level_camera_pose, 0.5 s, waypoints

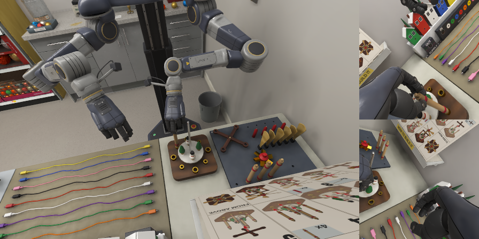R -223 440 336, 0 100 0, 66 0 -75, 17, tips 15 31 124, 24 63 126, 6 63 125, -10 40 66, -21 39 60. L -75 552 428, 3 99 -13, 7 13 99, 6, tips 15 -36 124, 23 -57 126, 7 -58 125, -10 -43 56, -22 -42 51. Base. Camera 708, -7 76 65, 100 9 0
R444610334500600500566500425017t500500500i500500500m500500500r500500500l500500500 L481638357503599487507513599006t500500500i500500500m500500500r500500500l500500500 B500500500

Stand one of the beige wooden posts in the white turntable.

R444610334500600500566500425016 L481641357504599488507512599000t503479492i497512495m498511495
